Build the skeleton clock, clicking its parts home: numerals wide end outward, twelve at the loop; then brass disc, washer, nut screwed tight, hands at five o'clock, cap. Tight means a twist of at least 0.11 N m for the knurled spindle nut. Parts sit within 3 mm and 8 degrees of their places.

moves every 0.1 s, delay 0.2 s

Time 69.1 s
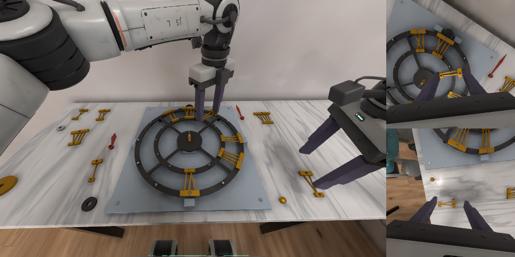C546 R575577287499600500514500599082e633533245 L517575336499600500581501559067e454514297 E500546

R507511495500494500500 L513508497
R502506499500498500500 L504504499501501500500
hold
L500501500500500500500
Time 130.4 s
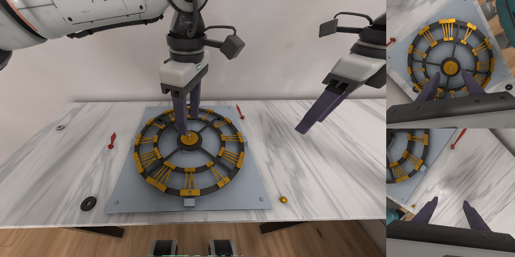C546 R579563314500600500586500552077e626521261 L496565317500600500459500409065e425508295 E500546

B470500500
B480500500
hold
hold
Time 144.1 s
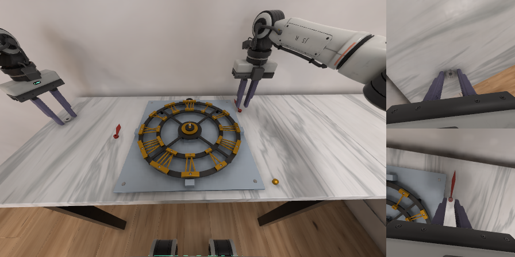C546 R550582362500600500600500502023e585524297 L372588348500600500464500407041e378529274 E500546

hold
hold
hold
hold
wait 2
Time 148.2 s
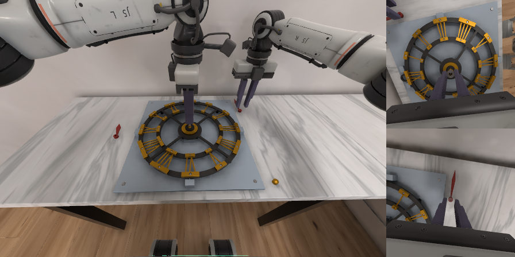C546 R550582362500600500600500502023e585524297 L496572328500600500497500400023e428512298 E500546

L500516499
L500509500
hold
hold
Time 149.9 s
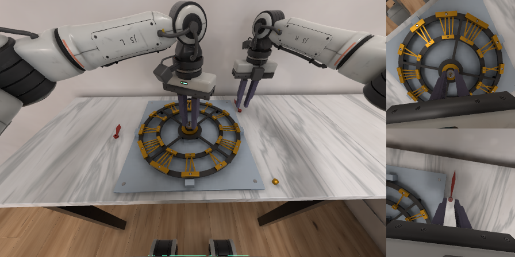C546 R550582362500600500600500502023e585524297 L496577328500600500414500550023e427522300 E500546

L500503500500557500500
L500503500500557500500
L500503500500557500500
L500503500500557500500
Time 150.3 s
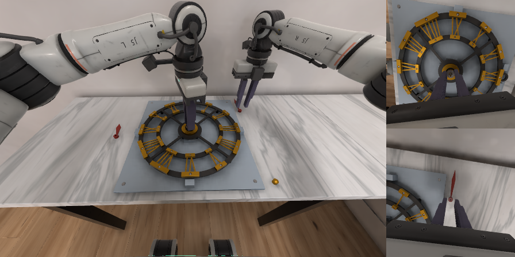C546 R550582362500600500600500502023e585524297 L496577328500600500493500600023e427524301 E500546

L500503500500557500500
L500503500500557500500
L500503500500557500500
L500503500500557500500
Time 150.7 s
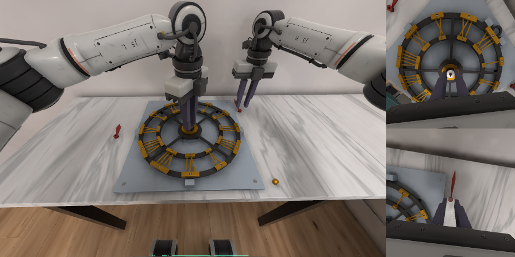C546 R550582362500600500600500502023e585524297 L496577328500600500563500578023e427526301 E500546

L500502500500557500500
L500503500500557500500e500491499
L500503500500557500500
L500502500500557500500
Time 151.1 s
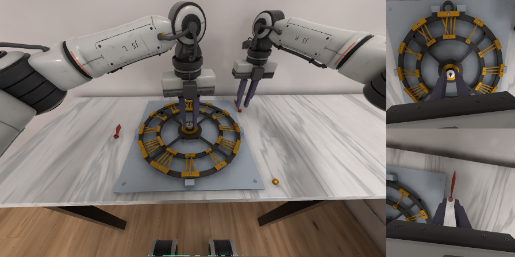C546 R550582362500600500600500502023e585524297 L496577328500600500600500503023e427527301 E500546

L500502500500554500510
L500501500500538500509
L500500500500520500500
L500500501500508500500
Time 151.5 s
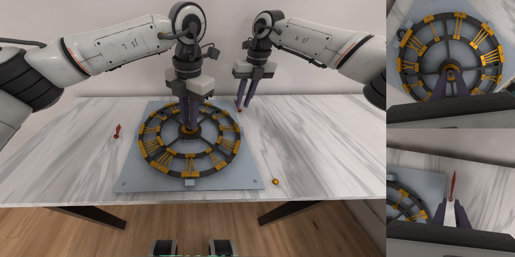C546 R550582362500600500600500502023e585524297 L496577328500600500569500427023e427525301 E500546

hold
hold
hold
hold
L501500500500476500500
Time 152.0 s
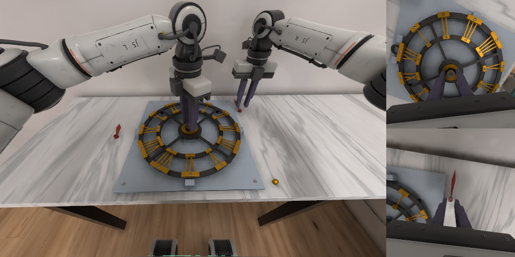C546 R550582362500600500600500502023e585524297 L496578328500600500554500416032e427526301 E500546

L500500500500451500500
L500500500500443500500
L500499500500443500500e500492499
L500499499500443500500
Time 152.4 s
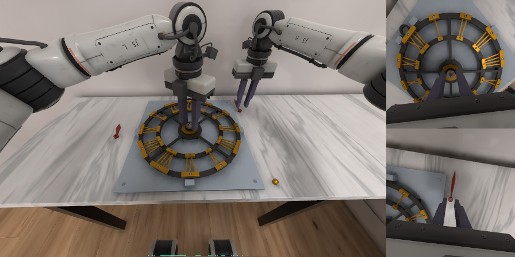C546 R550582362500600500600500502023e585524297 L496578328500600500587500450032e427525301 E500546

L500500500500443500500
L500501500500443500500
L500500500500442500500
L500500500500442500500
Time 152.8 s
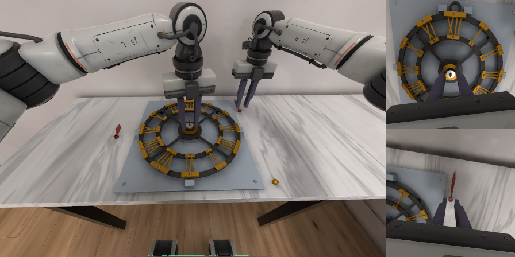C546 R550582362500600500600500502023e585524297 L496578328500600500589500545032e427522300 E500546

L500500500500443500500
L500500500500443500500
L500500500500443500500
L500500500500443500500e500492498
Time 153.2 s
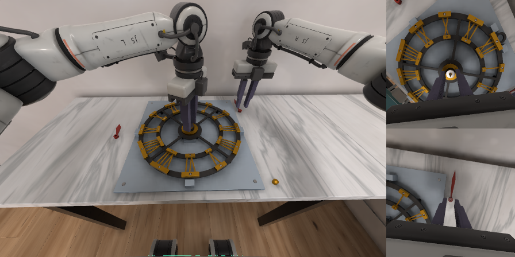C546 R550582362500600500600500502023e585524297 L496578328500600500522500597032e427521300 E500546

L500500500500443500500
L500500500500443500500
L500500500501442500500
L500500500501442500500
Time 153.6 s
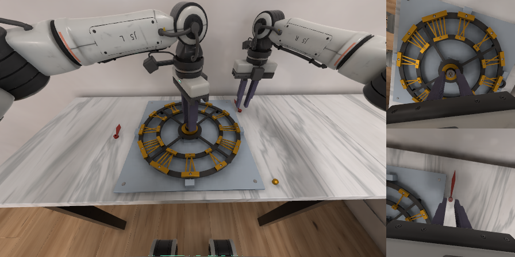C546 R550582362500600500600500502023e585524297 L496578328500600500449500586032e427518299 E500546

L500499500500443499500
L500500500500443500500
L500501500500443500500e501490497
L500500500500443500500
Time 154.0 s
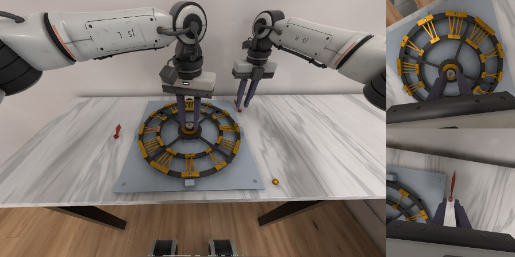C546 R550582362500600500600500502023e585524297 L496578328500600500400500504032e427515298 E500546

L499499500500443500500
L500500500500443500500
L501500499500443500500
L501500500500443500500
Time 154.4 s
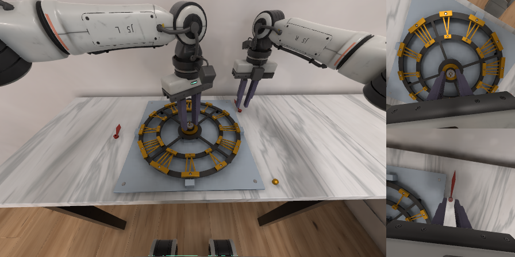C546 R550582362500600500600500502023e585524297 L496578328500600500433500426032e427510297 E500546

L500500500500446500478
L500500500500462500500
L500500500500481500500
L500500500500493500500
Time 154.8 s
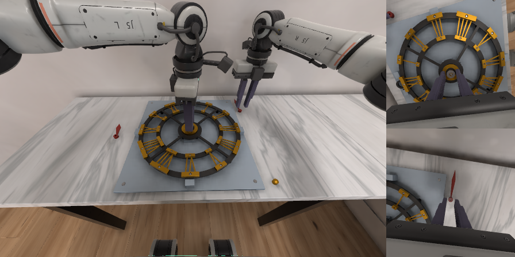C546 R550582362500600500600500502023e585524297 L496577328500600500502500400024e428507296 E500546

hold
hold
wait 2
L500500500500524500500
L500500500500548500500
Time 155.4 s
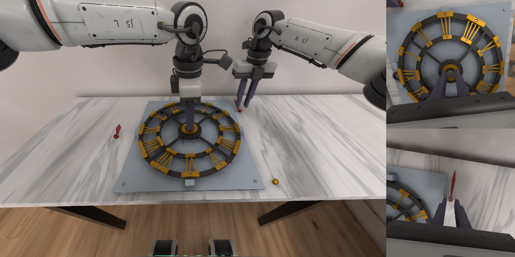C546 R550582362500600500600500502023e585524297 L496577328500600500508500400024e428507296 E500546

L500500500500556500500
L500500500500557500500
L500500500500557500500
L500500501500557500500
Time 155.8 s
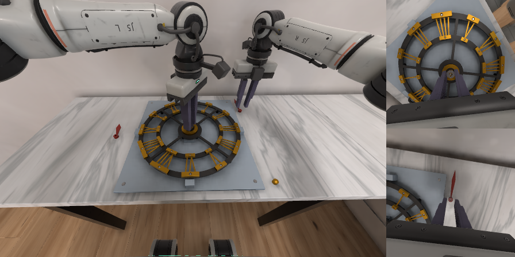C546 R550582362500600500600500502023e585524297 L496577328500600500434500425023e427511297 E500546

L500500501500557500500e499506502
L500500501500557500500
L500500501500557500500
L500500501500557500500
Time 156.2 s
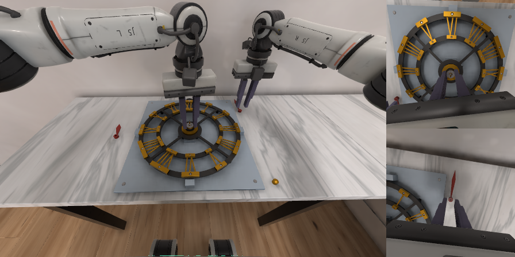C546 R550582362500600500600500502023e585524297 L496578328500600500400500502023e427514298 E500546

L500500501500557500500
L501500501500556500500
L501500501500556500500
L501500501500557500500
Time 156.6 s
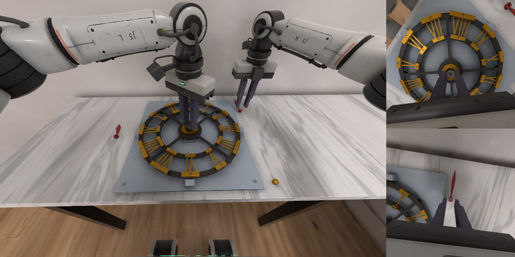C546 R550582362500600500600500502023e585524297 L496578328500600500429500571023e427517299 E500546

L501500501500557499500
L501500500500557499500
L501500500500557500500
L501500500500557500500
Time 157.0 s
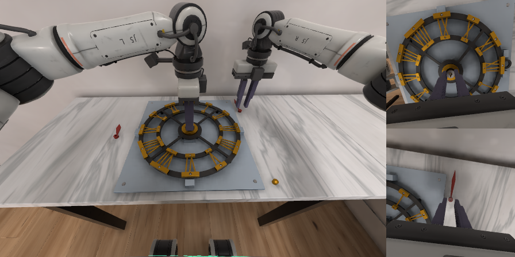C546 R550582362500600500600500502023e585524297 L496578328500600500519500598023e427521300 E500546

L501500500500557500500e500502500
L501500500500557500500
L501500500500557500500
L501500500500557500500
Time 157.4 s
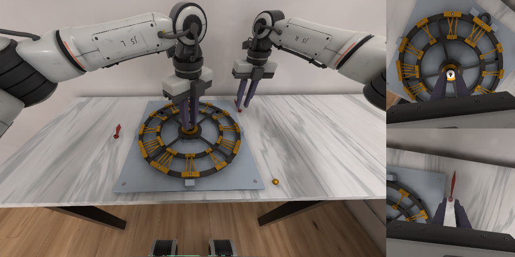C546 R550582362500600500600500502023e585524297 L496577328500600500587500549023e427522300 E500546

L500500500500557500500
L500500500500557500500
L500500500500557500500
L500500500500554500510
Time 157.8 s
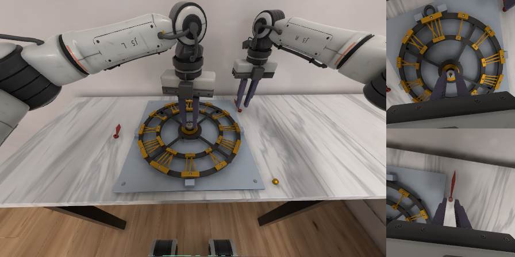C546 R550582362500600500600500502023e585524297 L496578328500600500593500464023e427524301 E500546

L500500500500537500509
L500500500500519500500
hold
L500500500500502500500
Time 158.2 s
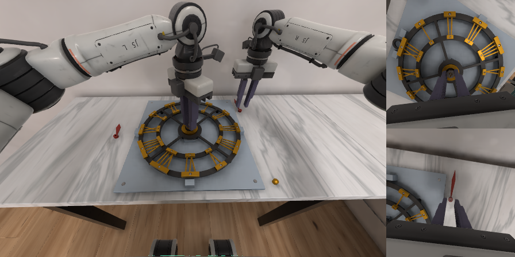C546 R550582362500600500600500502023e585524297 L496578328500600500559500419031e427526301 E500546

hold
hold
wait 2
L500500500500475500500
L500500500500451500500
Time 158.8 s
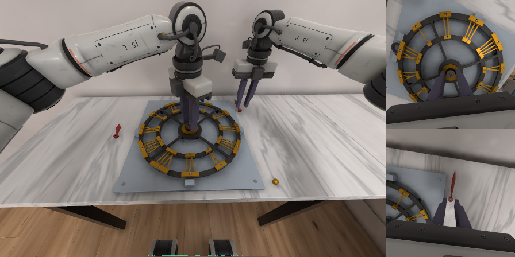C546 R550582362500600500600500502023e585524297 L496578328500600500557500418032e427526301 E500546

L500500500500444500500
L500500500500443500500e500493499
L500500500499443500500
L500500500500443500500
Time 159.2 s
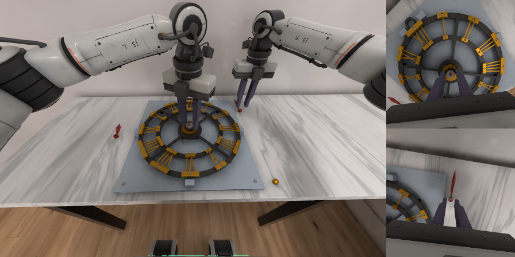C546 R550582362500600500600500502023e585524297 L496578328500600500596500473032e427524301 E500546

L500500500500443500500
L500500500500443499500
L499500500500443500500
L500500500500444500500
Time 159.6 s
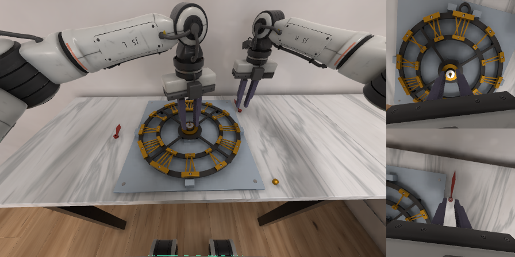C546 R550582362500600500600500502023e585524297 L496578328500600500588500548032e427523301 E500546

L501500500500444500500
L500500500500443500500
L500500500500443500500e499492498
L500500500500443500500
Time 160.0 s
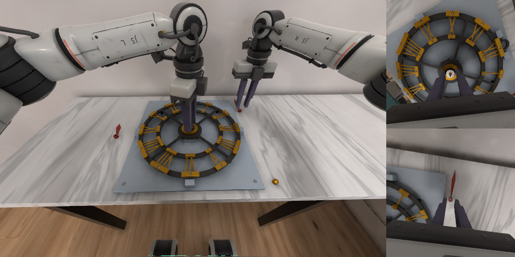C546 R550582362500600500600500502023e585524297 L496578328500600500521500598032e427521300 E500546

L500500500500443500500
L500500500500443500500
L500500500500443500500
L500500500500443500500
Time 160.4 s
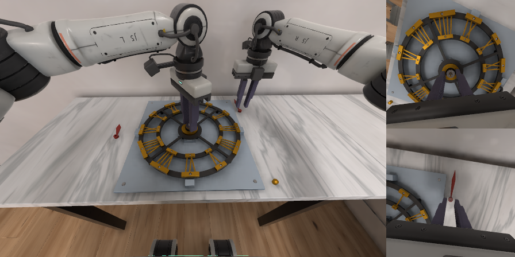C546 R550582362500600500600500502023e585524297 L496578328500600500430500571032e427517299 E500546

L500499500501443500500
L500500500501443500500e501489497
L500500500500444500500
L500500500500444500500
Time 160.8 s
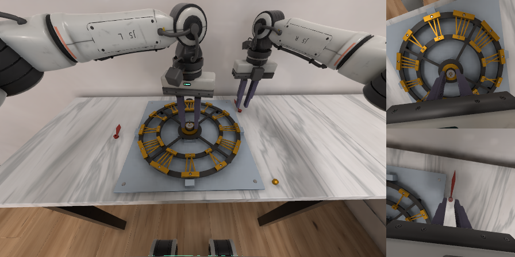C546 R550582362500600500600500502023e585524297 L496578328500600500400500492032e427514298 E500546

L500500500500443500500
L500500500500443500500
L500500500500443500500
L500500500500446500478
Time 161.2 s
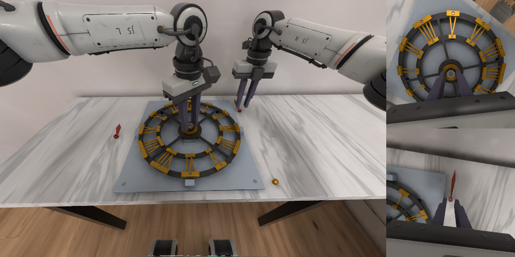C546 R550582362500600500600500502023e585524297 L496578328500600500442500419032e427510297 E500546

L500500499500463500500
L500500500500482500500
L500500500499493500500
hold
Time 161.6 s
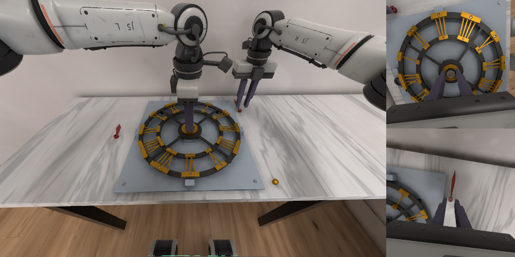C546 R550582362500600500600500502023e585524297 L496578328500600500504501400029e428507296 E500546

L500500500
hold
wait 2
L500500500500524500500
L500500500500548500500
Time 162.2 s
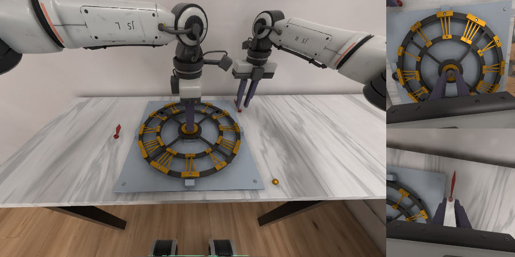C546 R550582362500600500600500502023e585524297 L496578328500600500508500400024e428507296 E500546

L500500500500556499500
L500500500500554499500
L500500500500541500500
L500500500500527500500
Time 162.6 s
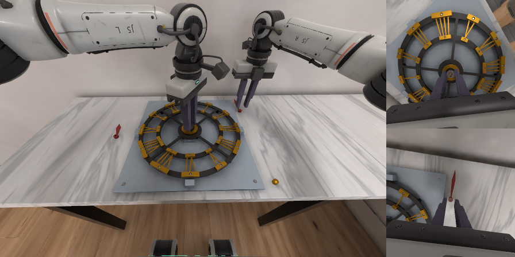C546 R550582362500600500600500502023e585524297 L496578328500600500443500418024e427510297 E500546

L500500500500520500500
L500500500500519500500
L500500500500498500500
L500500500500489500500
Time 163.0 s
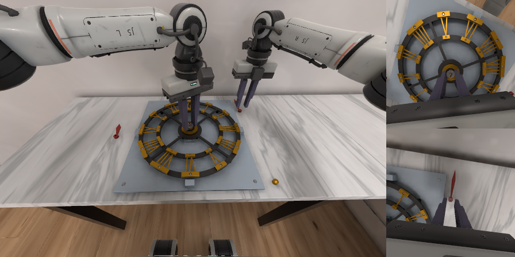C546 R550582362500600500600500502023e585524297 L496578328500600500413500452024e427513298 E500546

hold
hold
hold
L500500500500502500500
L500500500500504500500
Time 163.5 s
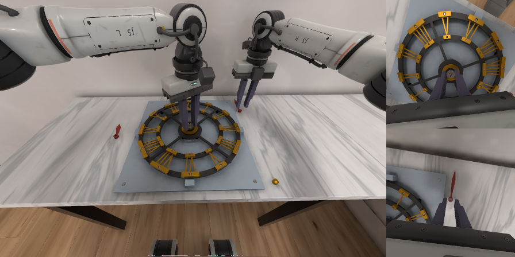C546 R550582362500600500600500502023e585524297 L496578328500600500418500443024e427513298 E500546

hold
L500500500500501500500
hold
hold
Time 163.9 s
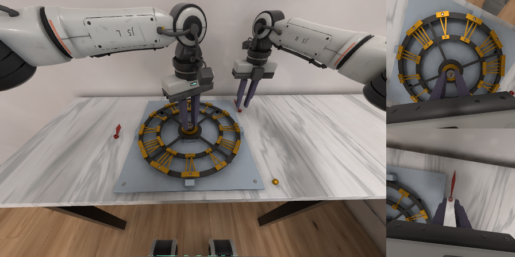C546 R550582362500600500600500502023e585524297 L496578328500600500415500447024e427513298 E500546

L500500500500503500500
L500500500500505500500
L500500500500504500500
hold
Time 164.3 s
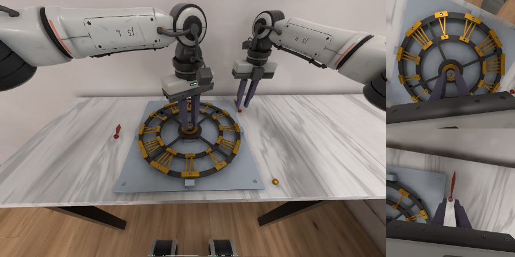C546 R550582362500600500600500502023e585524297 L496578328500600500413500450024e427513298 E500546

hold
L500500500500523500500
L500500500500546500500
L500500500500553500500
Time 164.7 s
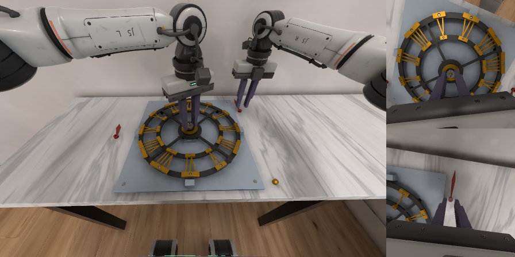C546 R550582362500600500600500502023e585524297 L496578328500600500410500455024e427513298 E500546

L500500500500554500500
L500500500500554500500
L500500500500554500500
L500500500500554500500
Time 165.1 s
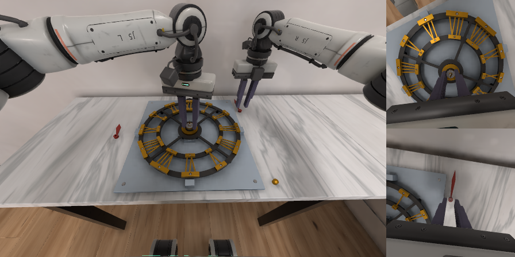C546 R550582362500600500600500502023e585524297 L496578328500600500410500544024e427517299 E500546

L500500500500554500500
L500500500500554500500
L500500500500554500500
L500500500500554500500
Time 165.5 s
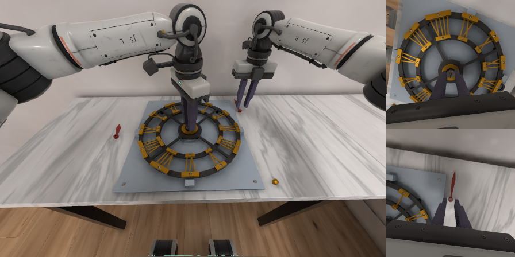C546 R550582362500600500600500502023e585524297 L496578328500600500472500596024e427520300 E500546

L500500500500554500500
L500500500500555500500
L500500500500555500500e500501500
L500500500500554500500
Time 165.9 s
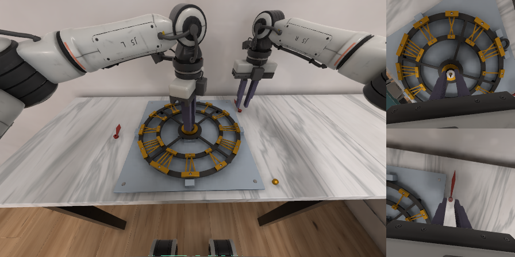C546 R550582362500600500600500502023e585524297 L496578328500600500552500586024e427523300 E500546

L500500500500554500500
L500500500500554500500
L500500500500554500500
L500500500500554500500
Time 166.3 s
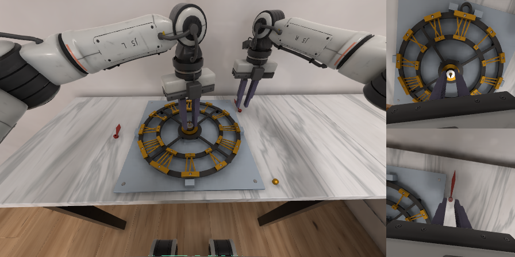C546 R550582362500600500600500502023e585524297 L496578328500600500596500529024e427523301 E500546

L500500500500554500500
L500500500500554500500
L500500500500551500510
L500500500500536500508
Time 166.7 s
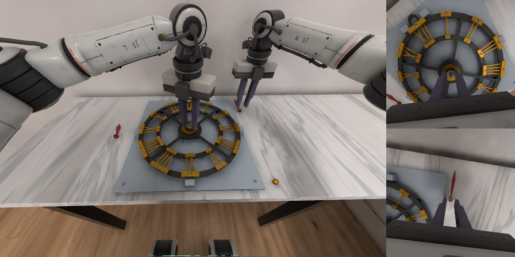C546 R550582362500600500600500502023e585524297 L496578328500600500581500441024e427526301 E500546

L500500500500518500500
L500500500500507500500
hold
hold
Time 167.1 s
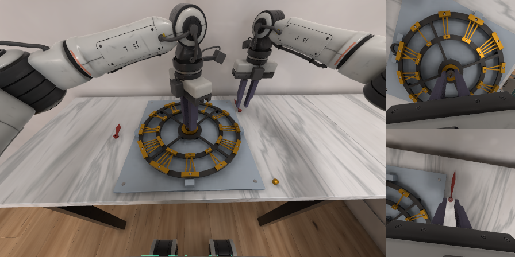C546 R550582362500600500600500502023e585524297 L496578328500600500555500416032e427526301 E500546

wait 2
L500500500500476500500
L500500500500453500500
L500500500500445500500
L500500500500444500500
